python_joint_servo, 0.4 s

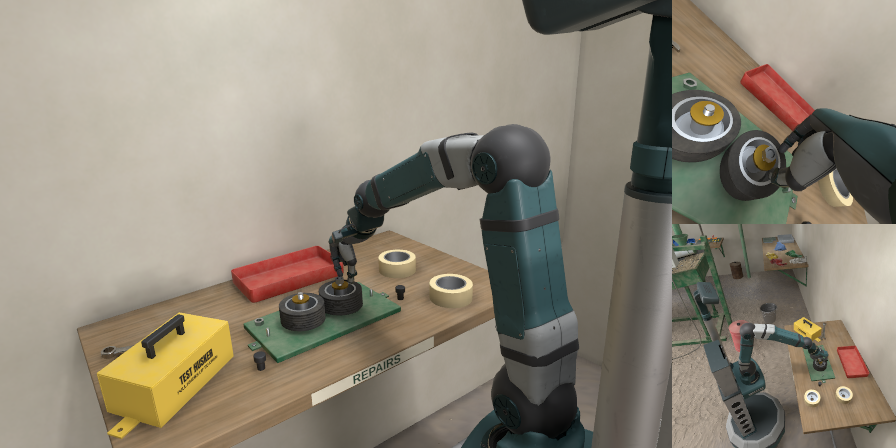R joints 26 4 112 26 0, 526 -209 942, 0 0 -100, 90 -44 1, 14, tips 12 27 124, 15 68 125, 6 43 74. Torso joints 456. Base. Camera -68 630 1434, 55 -76 -34, -82 -56 -7
arm.servo_j([0.453, 0.075, 1.961, 0.455, -0.001])
arm.gripper.move(0.014)
arm.move_thumb(0.012, 0.027, 0.124)
arm.move_index(0.015, 0.068, 0.125)
arm.move_middle(0.006, 0.043, 0.074)
torso.move(0.456)
base.move(0.000, 0.000, 0.000)

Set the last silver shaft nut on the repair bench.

arm.servo_j([0.423, 0.071, 1.967, 0.453, 0.002])
arm.gripper.move(0.015)
arm.move_thumb(0.014, 0.025, 0.124)
arm.move_index(0.016, 0.068, 0.125)
arm.move_middle(0.006, 0.044, 0.074)
